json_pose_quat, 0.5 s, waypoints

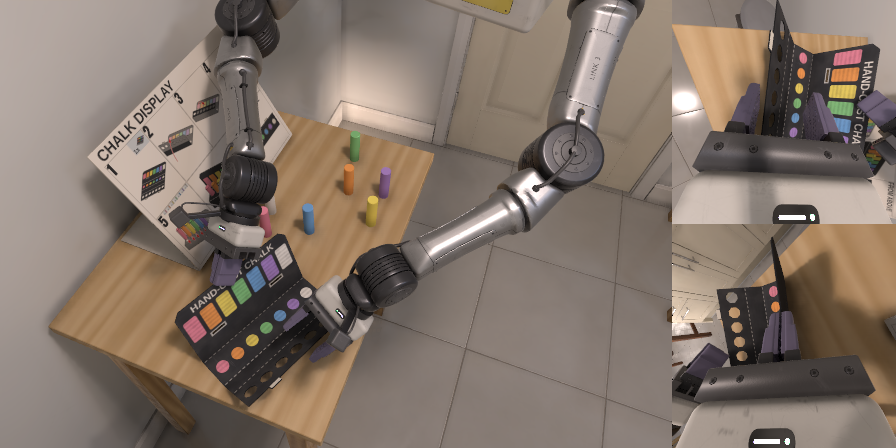R 762 -78 117, 71 13 -70, -17 -92 -35, 1. L 765 97 98, 63 -44 -64, -17 -88 45, 55. Base. Camera 1025 329 867, -50 -33 -80, -55 83 0
{"right": {"position": [0.762, -0.078, 0.117], "rotation": [0.132, -0.910, 0.145, -0.367], "gripper": 0.001}, "left": {"position": [0.765, 0.097, 0.098], "rotation": [0.245, 0.905, 0.003, 0.347], "gripper": 0.055}, "base": [0.000, 0.000, 0.000]}

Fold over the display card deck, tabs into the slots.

{"right": {"position": [0.760, -0.076, 0.113], "rotation": [0.130, -0.911, 0.144, -0.365], "gripper": 0.000}, "left": {"position": [0.762, 0.089, 0.079], "rotation": [0.273, 0.900, 0.014, 0.341]}}
